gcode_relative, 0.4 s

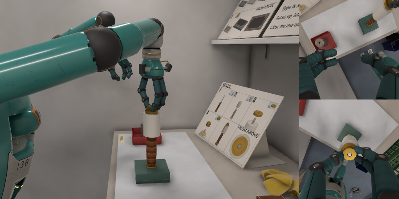R 506 102 1059, 0 0 -100, 58 -81 0, 21, tips 0 -20 145, 12 19 146, -12 18 146. L 417 308 1115, 26 -15 -95, -47 -88 1, 50, tips 0 34 131, 12 -33 132, -12 -33 132. Base. Camera 414 -742 1247, 10 97 -20, 99 -10 0

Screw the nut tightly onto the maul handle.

T1 G91 G1 X-0.4 Y0.3 Z0.1 A0.0 B-0.1 C-17.1 S25.4
T1 M100 (thumb) 0.0 -23.8 9.4
T1 M100 (index) 0.0 20.0 6.1
T1 M100 (middle) 0.0 19.1 6.2
T2 G91 G1 X0.0 Y0.0 Z0.0 A0.0 B0.0 C0.0 S49.7
